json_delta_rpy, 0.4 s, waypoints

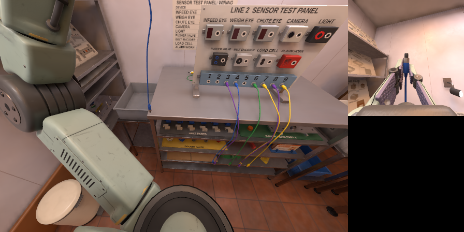R 627 158 1625, 73 29 61, 37 -93 1, 13. Base. Head 10 45. Camera 237 14 1314, 70 12 -71, 17 -99 0

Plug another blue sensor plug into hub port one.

{"arm": {"position": {"x": -0.9, "y": -0.3, "z": 0.6}, "rotation": {"roll": 0.1, "pitch": 0.0, "yaw": -0.1}, "grip": 0.00}, "base": {"forward": 13.3, "left": 13.8, "turn_left": -8.8}, "head": {"pan": -0.1, "tilt": -0.1}}
